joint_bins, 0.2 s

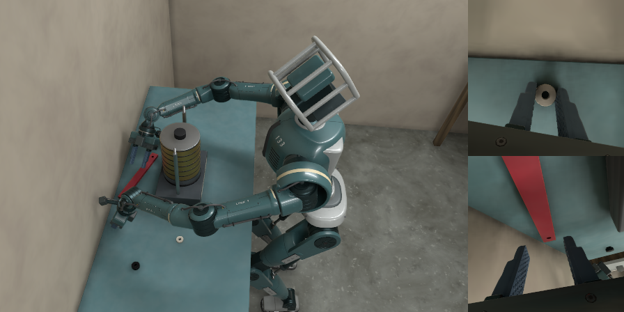R joints 78 21 -93 46 -54 51 -64, 658 -75 78, 22 65 -73, -95 32 0, 44. L joints 78 19 -99 47 79 -49 24, 692 172 17, 43 -8 -90, -18 -98 0, 25. Torso joints 324. Base. Camera 265 1007 1353, 0 -67 -74, -100 -6 5

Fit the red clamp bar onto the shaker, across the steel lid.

126 128 128 128 128 125 129 102 128 128 128 128 128 128 128 1 128 128 128 128
